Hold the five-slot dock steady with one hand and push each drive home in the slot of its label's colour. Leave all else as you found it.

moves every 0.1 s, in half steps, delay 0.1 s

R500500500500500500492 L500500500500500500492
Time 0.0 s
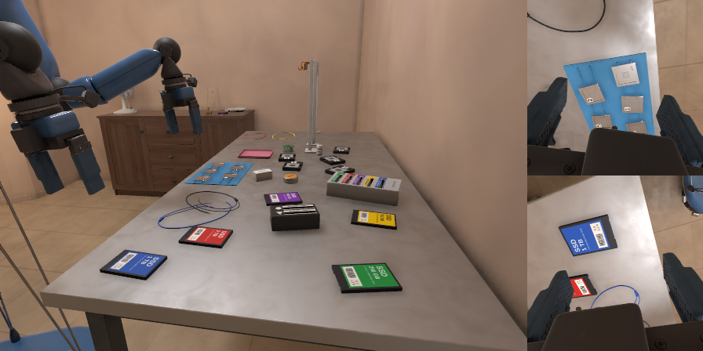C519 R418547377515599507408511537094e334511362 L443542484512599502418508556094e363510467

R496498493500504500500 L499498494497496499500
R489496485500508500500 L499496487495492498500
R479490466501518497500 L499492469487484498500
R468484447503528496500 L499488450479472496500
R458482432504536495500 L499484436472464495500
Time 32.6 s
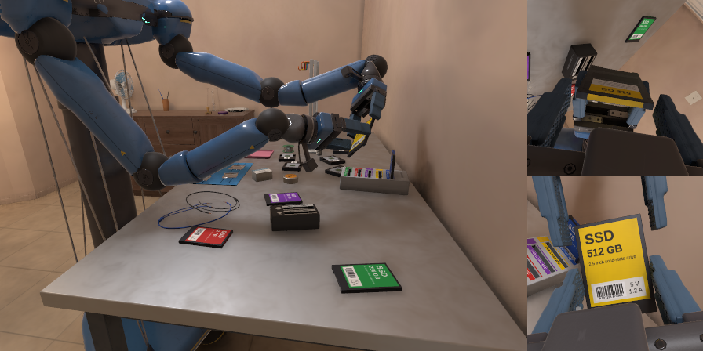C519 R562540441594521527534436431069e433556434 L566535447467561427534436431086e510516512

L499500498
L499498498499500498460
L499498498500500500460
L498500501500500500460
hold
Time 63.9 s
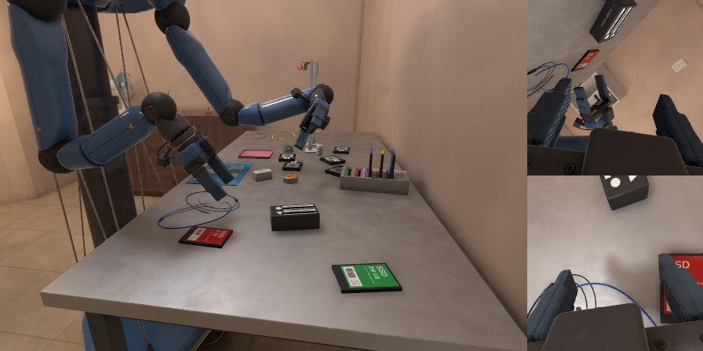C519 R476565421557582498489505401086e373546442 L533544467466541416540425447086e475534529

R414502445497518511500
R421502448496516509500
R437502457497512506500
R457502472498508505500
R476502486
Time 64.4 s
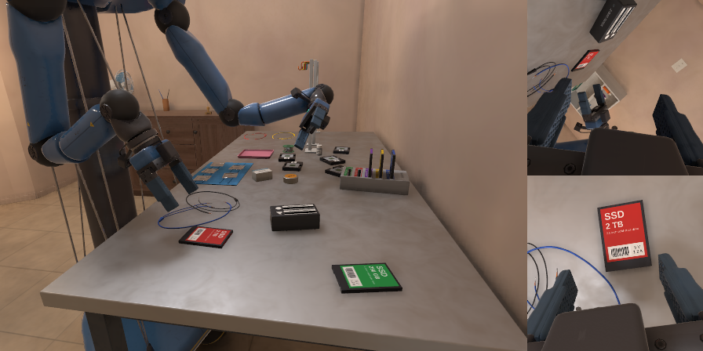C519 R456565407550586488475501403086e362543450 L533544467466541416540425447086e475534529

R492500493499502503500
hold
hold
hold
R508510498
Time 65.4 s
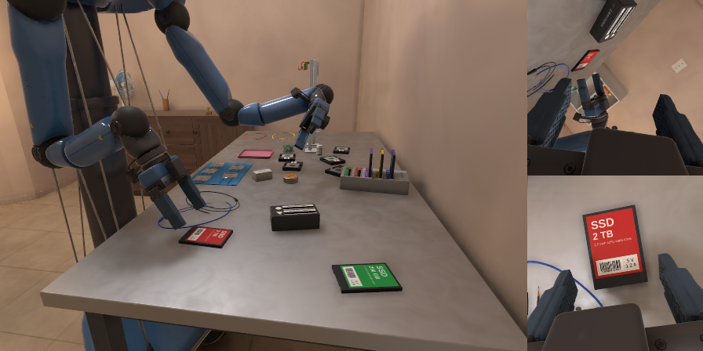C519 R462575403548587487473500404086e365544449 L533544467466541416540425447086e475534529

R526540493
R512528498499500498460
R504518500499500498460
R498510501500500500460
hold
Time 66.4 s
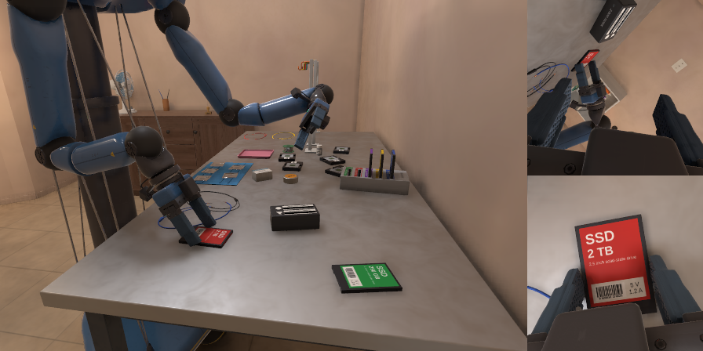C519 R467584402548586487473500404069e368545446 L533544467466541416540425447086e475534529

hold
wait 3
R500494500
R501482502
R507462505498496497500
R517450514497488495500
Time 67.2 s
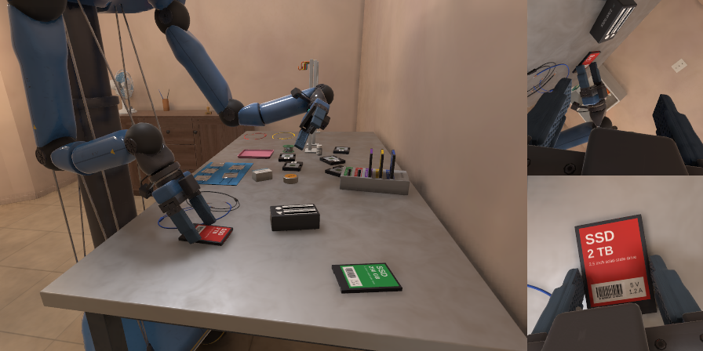C519 R467581402548586487474500404069e369545446 L533545467466541416540425447086e475534529

R534454529494476490500
R554464543491464484500 L500500500501498502500
R570470555490456478500
R576472563487452473500 L500500500500500500500
R577470565483452470500
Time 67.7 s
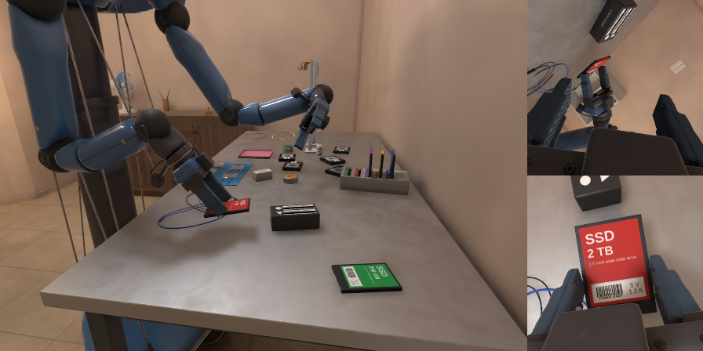C519 R481571413563578497503493400069e372545444 L533545467466541416541426447086e475534529

R577470565481452470500 L500498500
R577470565480454468500
R577470565479456466500
R577468565477458463500
R575468564474462462500
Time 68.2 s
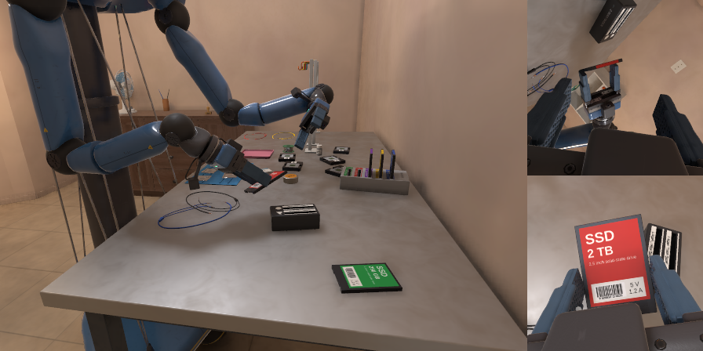C519 R503563431581557515539468414069e379546440 L533544467466541416541425447086e475534529

R575470564473464460500
R574470562473466460500
R569470558474472462500
R561474551478478464500 L500500500
R543482536484484472500
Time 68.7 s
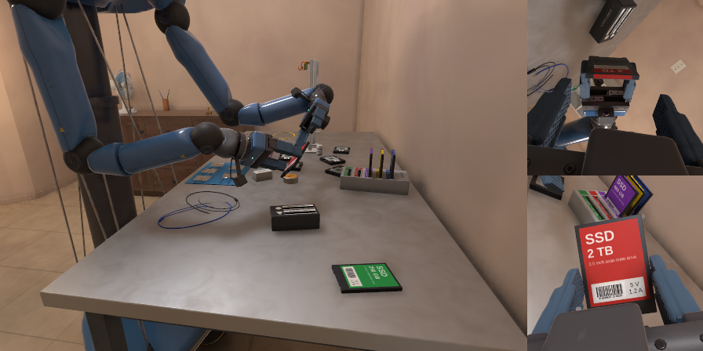C519 R523555448590532531544433440069e390546439 L533544467466541416541425447086e475534529

R523488521490490483500
R509494509
hold
R500498500499500498500
hold
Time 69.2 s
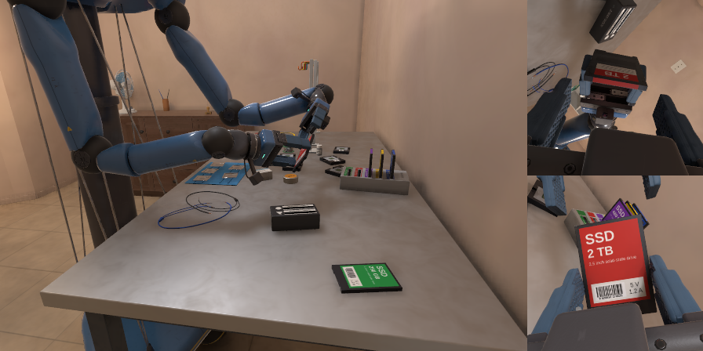C519 R528553452591524535540425447069e395545438 L533544467466541416541425447086e475534529

hold
hold
hold
L496502493
L493506483
L487512473499502498500
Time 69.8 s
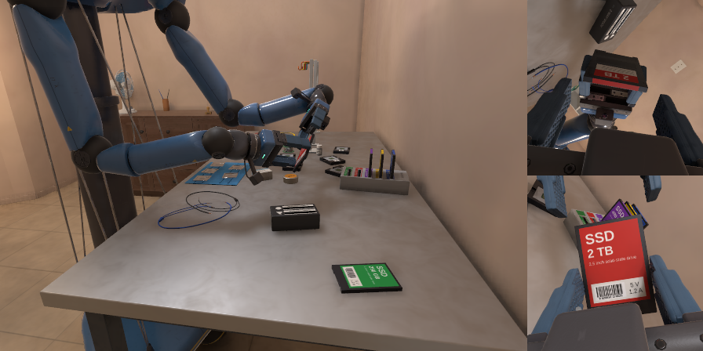C519 R528553452591524535540425448069e395545438 L532545466466541416541425447086e475534529

L484516468
L487514473
L491510480
hold
hold
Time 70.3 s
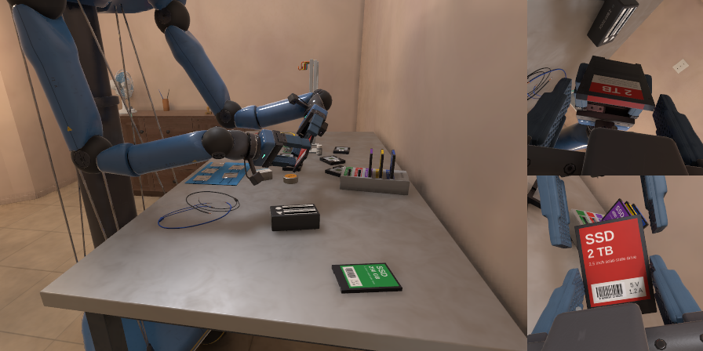C519 R528553452591524535540425448069e395545438 L529548459465541416540425447086e473535526

L500500500499500498460
L500500500499500498460
L498498501500500500460
L498498501
hold
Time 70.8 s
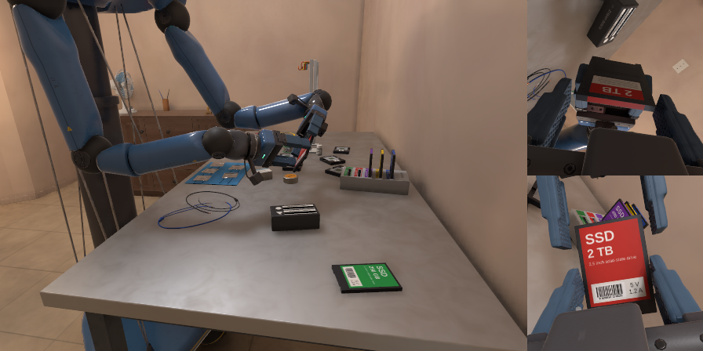C519 R528553452591524535540425448069e395545438 L529548459466541416539425447086e472535526

hold
hold
hold
L500500500502500499460
L500500500502500499490
L500500500500500500490
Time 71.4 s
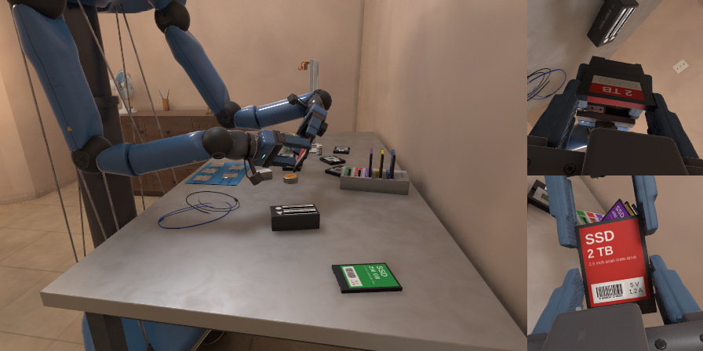C519 R528553452591523535539425447069e395545438 L529548459466541416539425447069e472535526

L500500500500500500490
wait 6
R498500501500500500517
hold
hold
hold
hold
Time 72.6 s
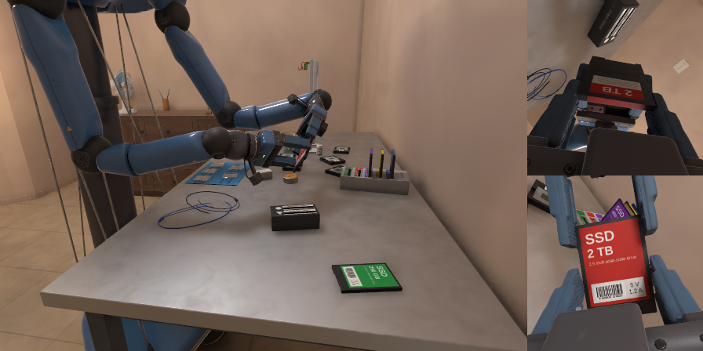C519 R528553452591524535539425447074e395545438 L529548459466541416539425447069e472535526

hold
R496498497
R488496495
R479494491 L500500500502500499500
R473492488 L501500497503500496500
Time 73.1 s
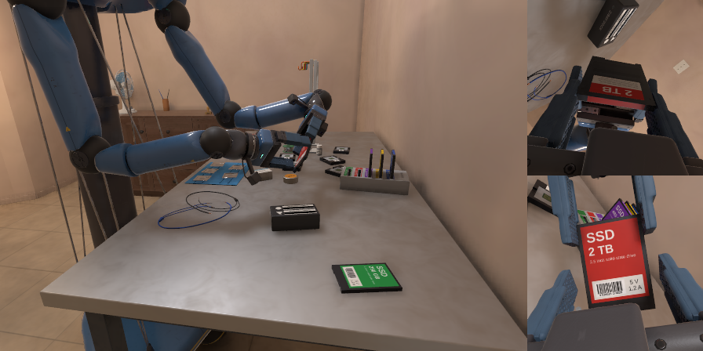C519 R526552451591524535540425448086e394545438 L529549459466542416539425447069e472535526

R476494490 L508502493509502491500
R486498496 L517506490518506483500
R495498498501500502500 L527510487527510474500
R500500496 L536510487534512467500
R503502494507504505500 L541508487540514464500
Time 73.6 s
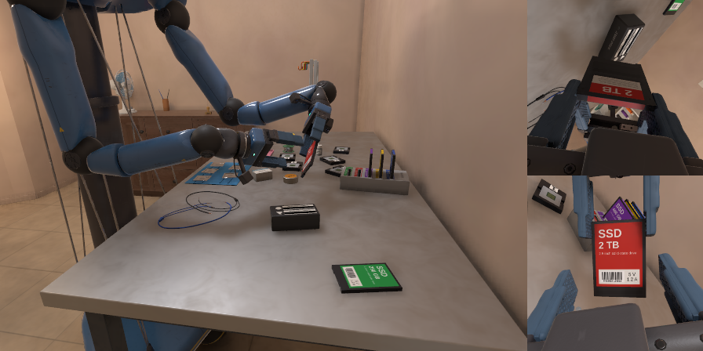C519 R522551450591524535540425447086e389546439 L534550457470560426524430433069e476532523

R510506492517510514500 L543504487541518463500
R524512494523516521460 L546500493542520465500
R539520501531522526460 L549494498544520468500
R554526511536528528460 L551490501545522470500
R564528519537530530500 L555484504545524470500
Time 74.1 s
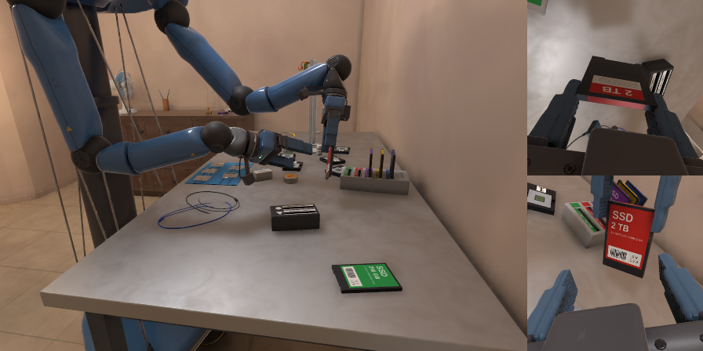C519 R529555449590533528542446427083e395545438 L547551455484591462490460409069e486522511

R569528530537532530460 L555482508543522474500
R573528540536534528460 L553482516539520480500
R573528549534534524460 L549490530531516485500
R574528559533534523460 L543498545517510490500
R571526561529530518460 L537508555509504495500
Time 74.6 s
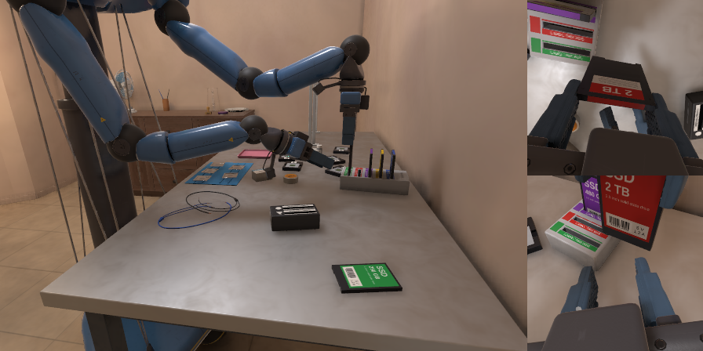C519 R549563459586548514524484404034e416539442 L561547459499600497468497405069e494508499

R563522559521524513500 L534512557
R546516545514514508500 L525510548
R527508528506506503500 L515506531
R511504512 L506502515
hold
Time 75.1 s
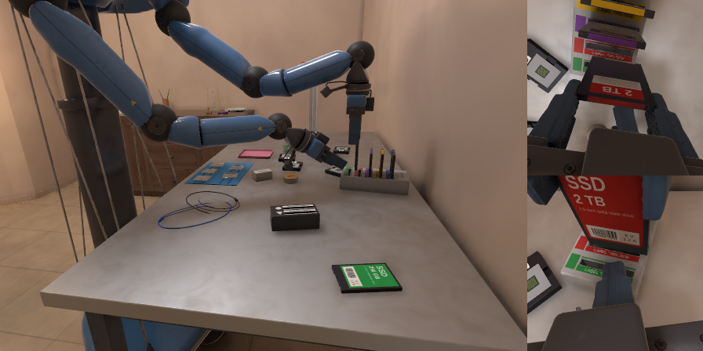C519 R562568471584554508510500400000e434529450 L569550472500600499467499406069e497507505

R498500501
L500500500
hold
hold
hold
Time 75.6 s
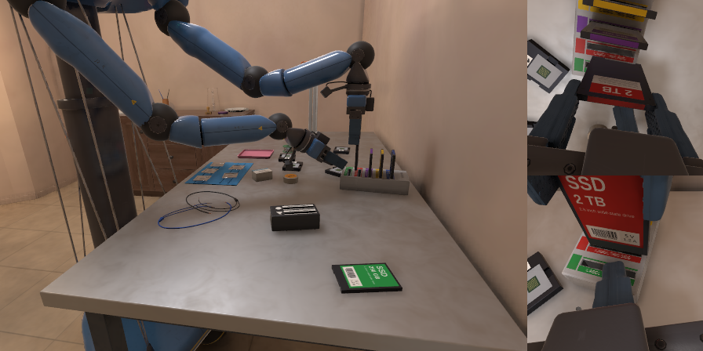C519 R562568471584554508510500401000e435528450 L569550472500600500467500406069e497507505

R503506498 L503502501
R507514496501502502500 L506506503
R508518498 L511510508502502499500
R506518499 L514512508
R502516499 L512512505
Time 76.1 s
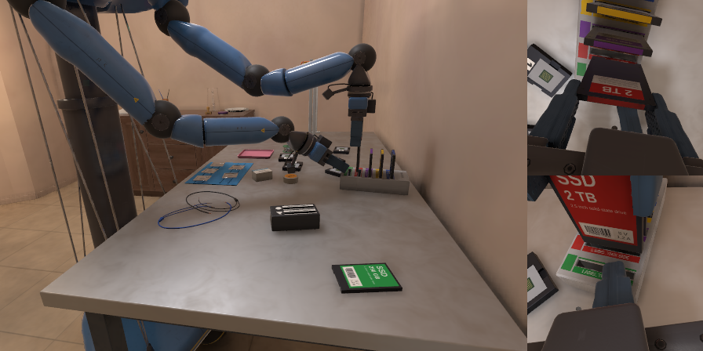C519 R564571471583555508509500400000e437527451 L571552473500600500466500406069e498506505

R500510500 L505512502
R497512499 L502512499500500500500
L500514500
L502516499
L502516499
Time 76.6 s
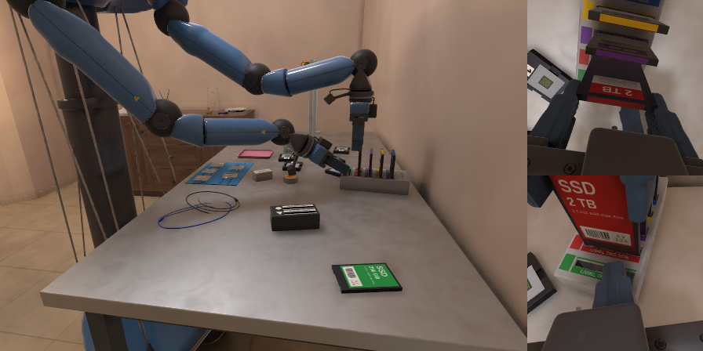C519 R564572471584554508509501400000e438526451 L572555473500600500466500406069e499505505

L500512500
L500508500
hold
hold
hold
L502504499
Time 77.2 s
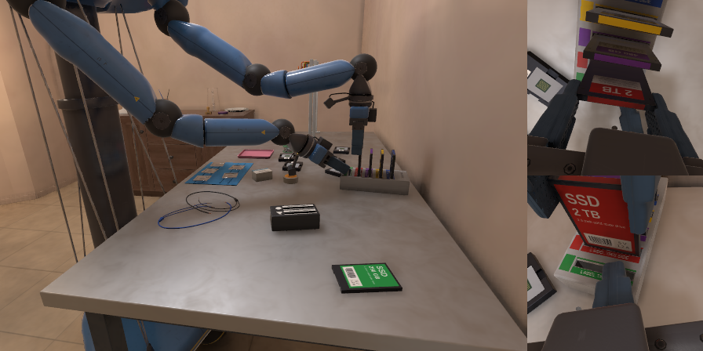C519 R564572471584554508509501400000e438526451 L572558473501600500466500406069e499505505

L502510499
L500514500
L501518502
L501520502
L500520500
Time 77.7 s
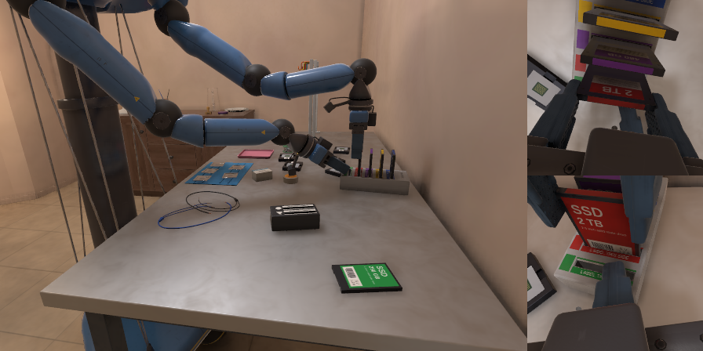C519 R564572471584554508509501400000e438526451 L572561473501600500466500406069e499506506

L500524500
L500530500
L500532500
L500530500
hold
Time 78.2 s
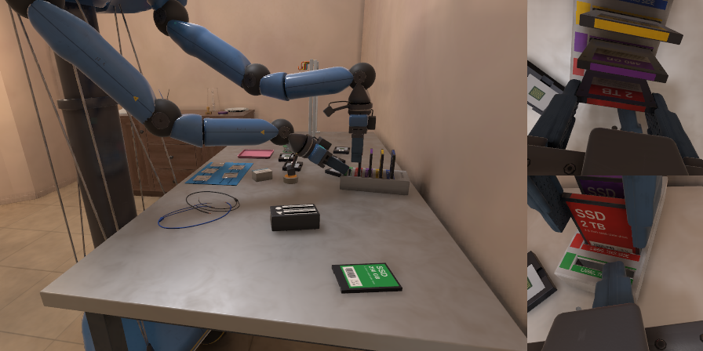C519 R564572471584554508509500400000e438526451 L572563473502600500466500406069e499506506

hold
L498518501
L498510501
L498502501
L498496501
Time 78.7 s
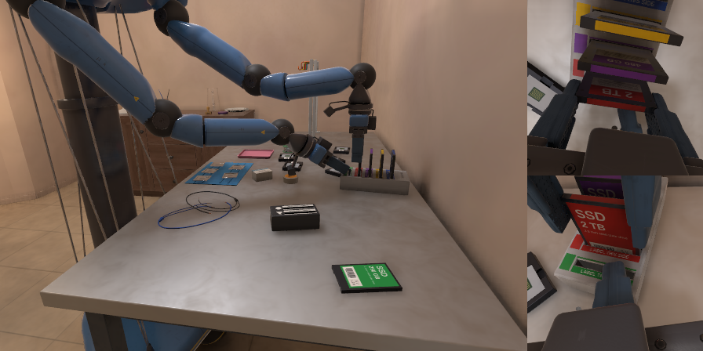C519 R564572471584554508509500400000e438526451 L572564473501600499466500406069e499506506

hold
hold
L498496501501500502517
L500496500
hold
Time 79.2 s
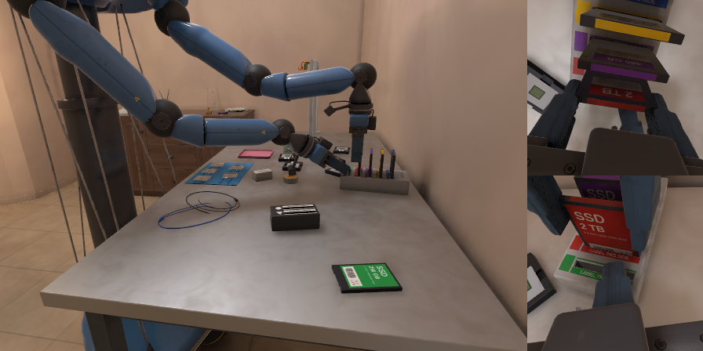C519 R564572471584554508509501400000e438526451 L572563473500600500466500406069e499506506

hold
hold
hold
R497510499 L500500500
R496502500 L500490500
R490490499 L499478498
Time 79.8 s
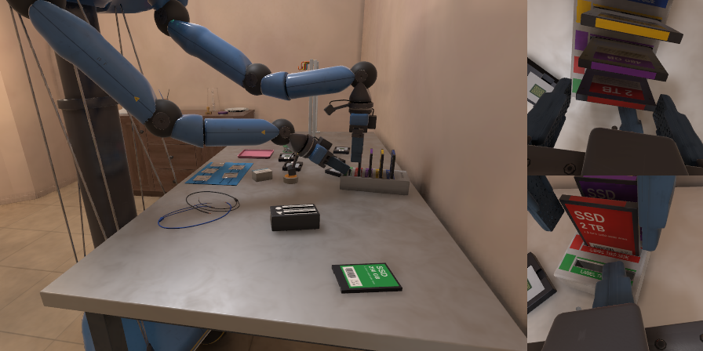C519 R564572471584554508509500400000e438526451 L572563473500600500466500406086e499505506

R482468492505504502500 L498458492497500499500
R471454482512508500540 L491444484496498500500
R460460461521516504540 L477444463491494505500
R452472439530526508540 L467448441485490511500
R447482422538532511540 L458452425481486515500
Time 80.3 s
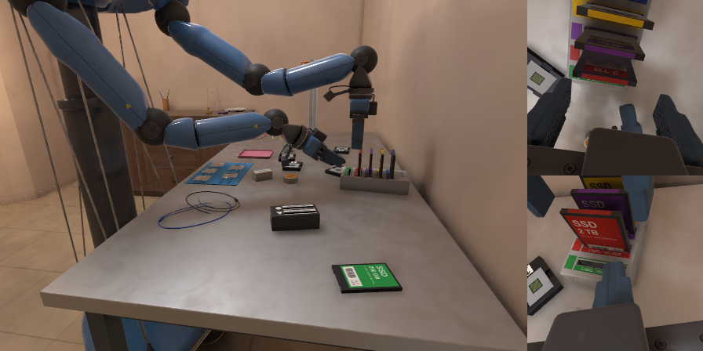C519 R558564466583555507502510400002e430532448 L569551469499600496468496405086e499505504

R442486413543536511540 L454454413479486516500
R441486411544540510540 L451454408479486516500
R440486412543540511540 L449452409478486519500
R439486411543540511527 L450450411478486519500
R439486411542542509500 L450450411478486519500
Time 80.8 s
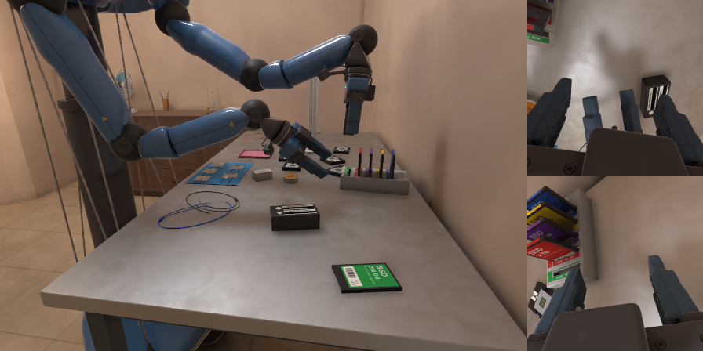C519 R542559443579561502468545417074e417539440 L557538445486596476483474405086e498501498

R439486411542542509500 L450452411479486521500
R440486410542544509500 L450450411479486521500
R440486410539544508500 L451450413479486521500
R439488411538544506500 L450450411479488521500
R439486411538546506500 L452450410480488522500
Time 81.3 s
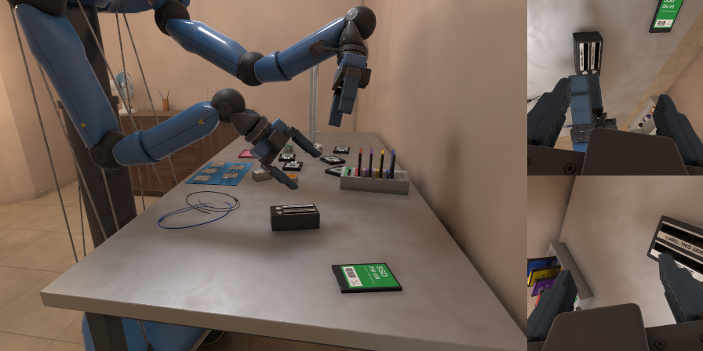C519 R525555419574568497437566459086e408542435 L543525421473586456503455411086e496497490

R438486409538546506500 L451450413480488522500
R440486410537546505500 L451450413480488522500
R440486410537548505500 L454450413483490523500
R439484411537548505500 L454450418483490523500
R439486411534548504500 L458454425484490520500
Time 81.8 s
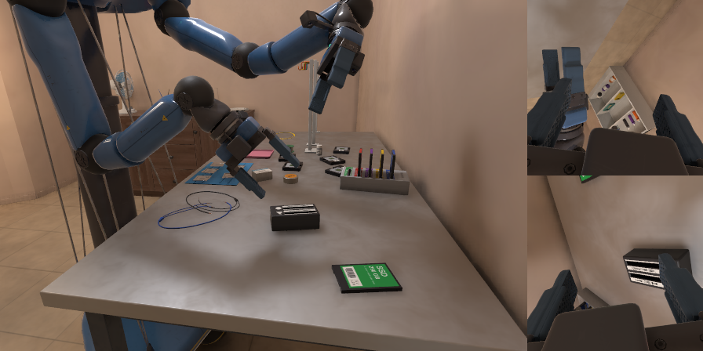C519 R508551395568573492428568514086e403543430 L529511396462569439523443421086e493491482

R439486411531548503500 L469466444488494516500
R440484412531548503500 L480476463492496511500
R440484412532550500500 L492490482
R440484412532550500500
R439486411531550501500
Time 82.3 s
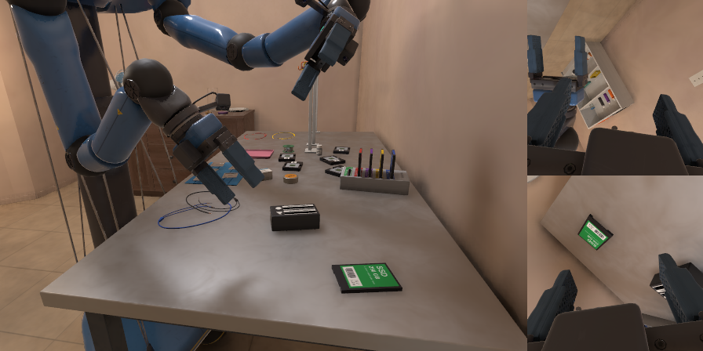C519 R491547370562578487446554565086e402542422 L522503382457558431535441428086e491486477

R439484411528552501500
R440484412528552501500
R440484412527550499500
R439484411527552499500
R438484413526552497500
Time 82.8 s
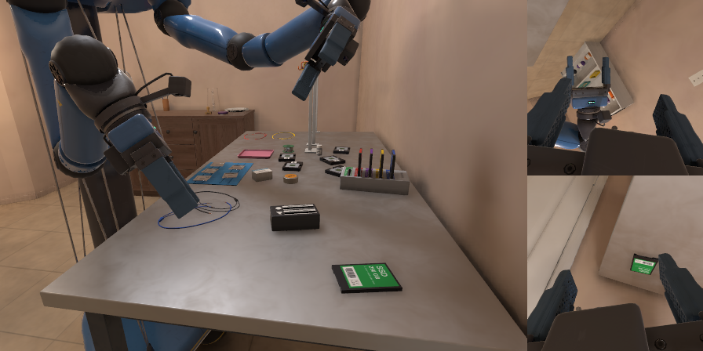C519 R474543345554582481486530594086e403539411 L522503382457558431535440428086e491486477

R438484413523552496500
R439486415523552496500 L498498501
R443486419521550497500
R450486427519546496500
R462488448512534498500
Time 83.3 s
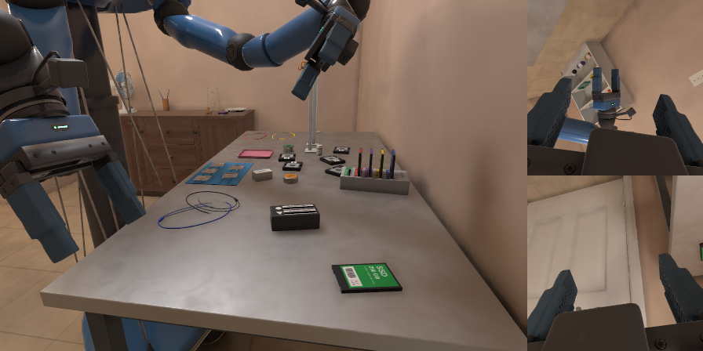C519 R457539322546585476535507593086e402533396 L522502382457558431535440428086e491486477

R475492468506520499500
R489496485502510499500
hold
R501500502500500500500
hold
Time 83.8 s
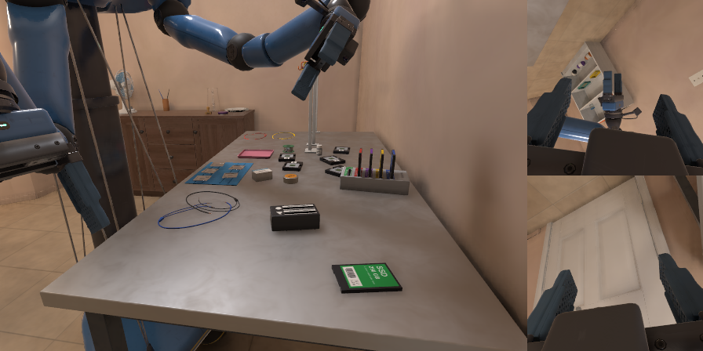C519 R451538313543586474552500586086e401530391 L522503382457558431535440428086e491486477

hold
hold
B501500503
B501499513
B502497527
B503495540
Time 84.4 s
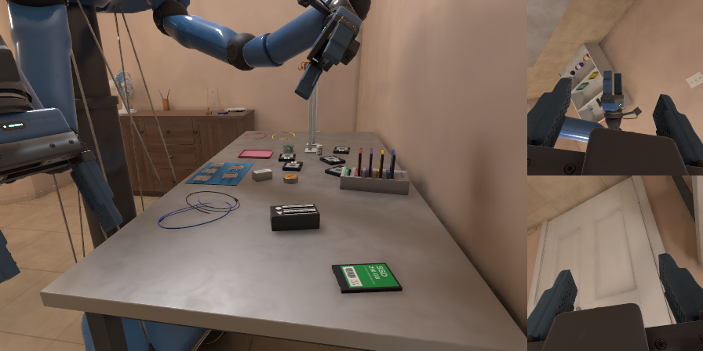C519 R456538315544586475549500587086e403530391 L525502386459558430537440429086e492486478

B505493551
B506492560
R500500500 B506491567
B506491571
B507491573
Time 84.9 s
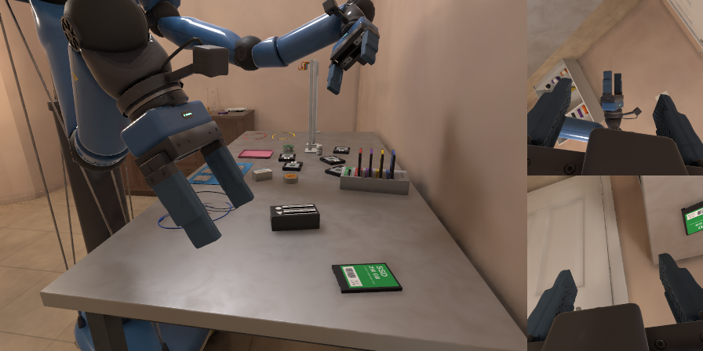C519 R496538329548586486529500596086e425530392 L548503413475558423552440439086e494486495

B507491571
B506492565
B505493558
B504494549
B503495537
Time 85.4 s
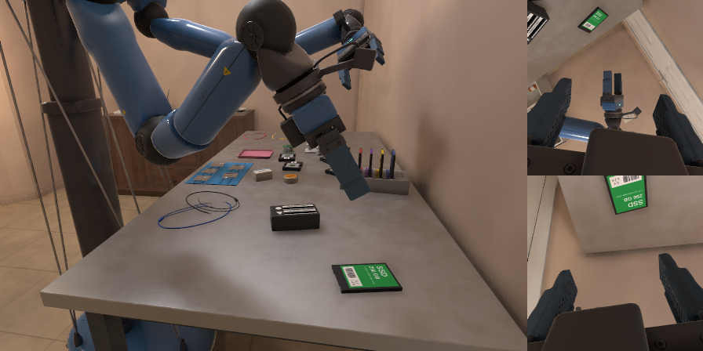C519 R536538356550586498504500600086e452530399 L565503451495558419566440454086e492486517

B502497523
hold
hold
hold
hold
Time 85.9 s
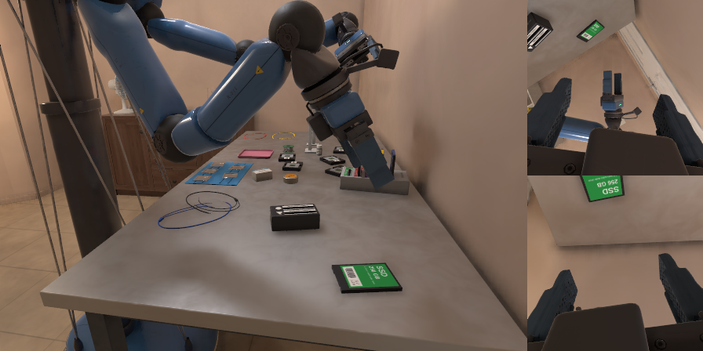C519 R543538363550586501498500600086e459530403 L567503459500558419568440457086e491486523

hold
hold
R500502500 L500504500
R500514500e500514500 L500514500e500514500
R500528500e500530500 L497528499e500530500
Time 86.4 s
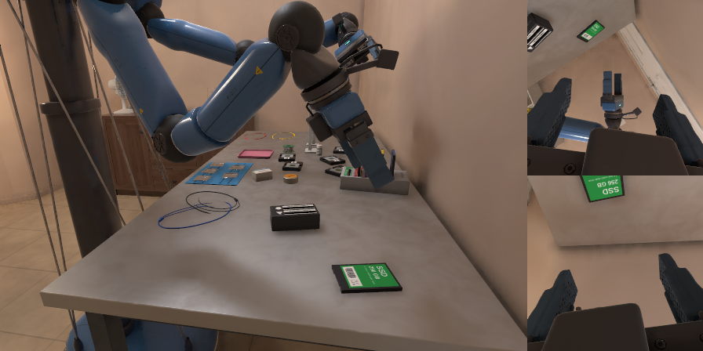C519 R543538363551586501498500600086e459530403 L567503459500558419568440457086e491486523

R500542500e498540501 L500540500e500540500
R500550500e497544502 L500550500e498544501
R500546500e498542501 L500546500e500542500
R500540500e500540500 L500540500e500540500
R498536501e500540500 L498536501e500540500
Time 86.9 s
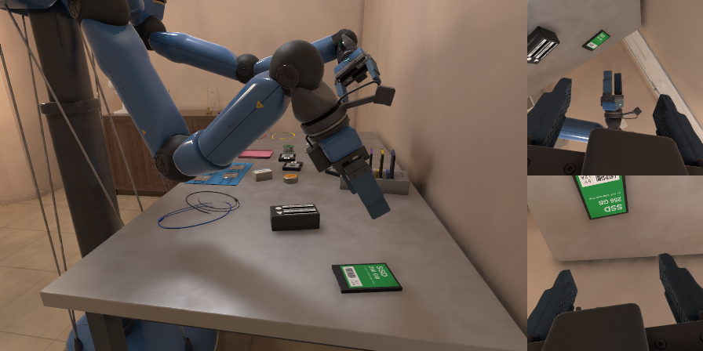C519 R543550363550586501498500600086e459540403 L567515459500558419568440457086e490497523

R498540501e500540500 L498540501e500540500
R500536500e500538500 L500538500e500538500
R500536500e500538500 L500538500e500538500
R500534500e502538499 L500536500e500538500
R500532500e502538499 L500532500e502538499
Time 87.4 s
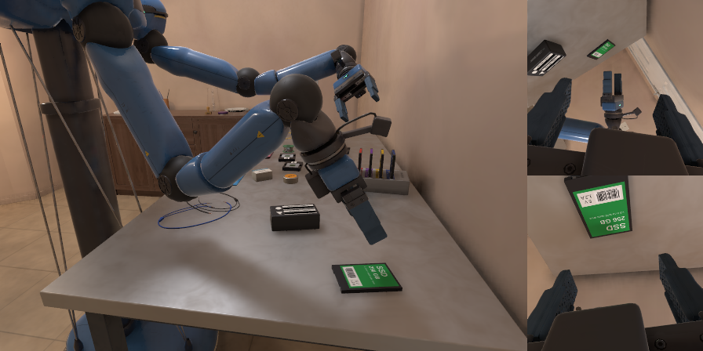C519 R543561363550586501498500600086e459551403 L567526459500558419568440457086e490508523

R500522500e505534497 L498522501e502532499
R498510501
hold
hold
hold
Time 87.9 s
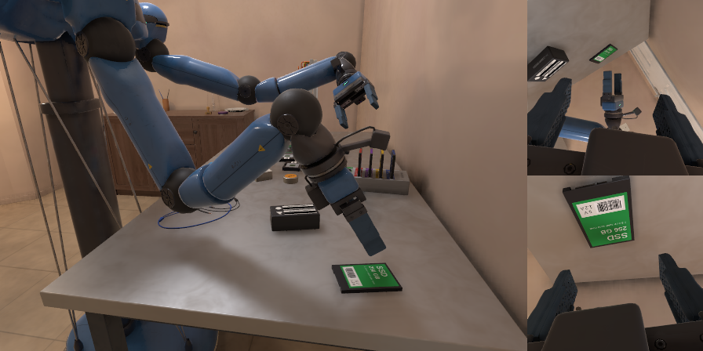C519 R543565363551586501498500600086e459558403 L567530459500558419568440457086e491514523

hold
R499512498
R499524498
R498542497
R497558495
